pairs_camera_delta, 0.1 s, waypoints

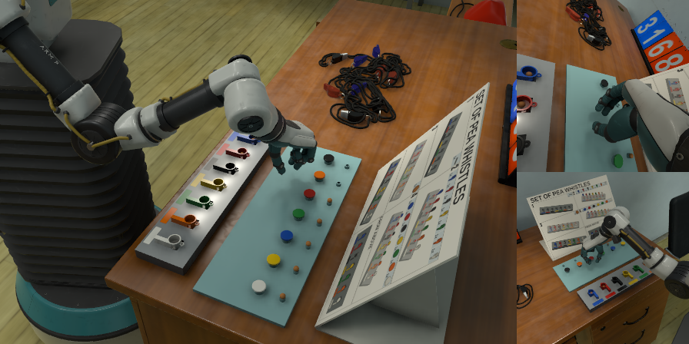R 62 -15 984, 2 73 68, 81 -41 42, 17, tips 15 31 125, 24 63 125, 7 63 125, -10 41 66, -21 39 59. Camera 701, 0 -75 -66

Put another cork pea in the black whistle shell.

position x=+65 y=+35 z=-35 rotation rx=-0.2 ry=+3.3 rz=+2.4 thumb thumb_x=+0 thumb_y=+0 thumb_z=+0 middle middle_x=+0 middle_y=+0 middle_z=+0 ring ring_x=+0 ring_y=+0 ring_z=+0 little little_x=+0 little_y=+0 little_z=+0
